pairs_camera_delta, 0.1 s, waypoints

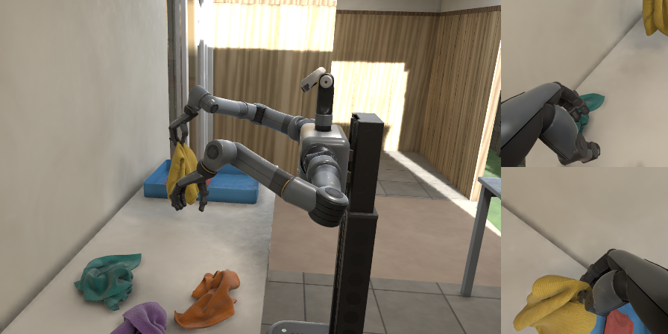R -296 -97 1855, 10 95 28, -99 7 13, 0, tips 17 45 121, 24 58 125, 6 57 125, -13 51 121. L -188 123 1397, -3 95 30, 94 13 -32, 50, tips 17 -14 124, 27 -80 125, 6 -80 125, -16 -80 121. Base. Camera 1605, 3 -95 -30

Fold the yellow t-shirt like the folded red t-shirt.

R: position x=-23 y=+14 z=-19 rotation rx=-0.2 ry=-0.4 rz=+1.2 thumb thumb_x=+4 thumb_y=+25 thumb_z=-13 index index_x=-2 index_y=-20 index_z=-9 middle middle_x=+0 middle_y=-10 middle_z=-5 ring ring_x=+0 ring_y=+0 ring_z=+0 | L: position x=+1 y=+0 z=+0 rotation rx=+0.1 ry=+0.0 rz=+0.0 grip=-1 thumb thumb_x=+0 thumb_y=+0 thumb_z=+0 index index_x=+0 index_y=+0 index_z=+0 middle middle_x=+0 middle_y=+0 middle_z=+0 ring ring_x=+0 ring_y=+0 ring_z=+0 | base forward=+0 left=+0 turn_left=+0.0
